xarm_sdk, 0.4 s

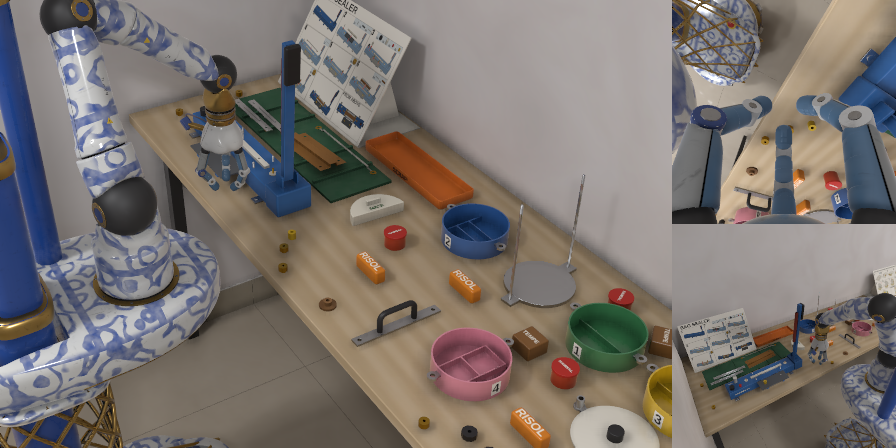R 332 182 147, -1 2 -100, 100 0 -1, 28, tips 0 -22 146, 19 11 146, -19 11 146. Base. Camera -345 -1403 1245, 42 70 -58, 86 -52 0
arm.set_servo_cartesian([332.5, 182.3, 147.1, -179.6, -1.2, 89.8])
arm.set_gripper_position(168)
arm.move_thumb(0.0, -21.8, 146.5)
arm.move_index(19.3, 11.2, 146.5)
arm.move_middle(-19.2, 10.8, 146.5)
base.move(0.0, 0.0, 0.0)

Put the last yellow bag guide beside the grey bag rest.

arm.set_servo_cartesian([401.7, 118.7, 145.0, -180.1, -0.2, 89.8])
arm.set_gripper_position(166)
arm.move_thumb(0.0, -22.3, 146.2)
arm.move_index(19.4, 11.3, 146.4)
arm.move_middle(-18.6, 10.1, 146.5)
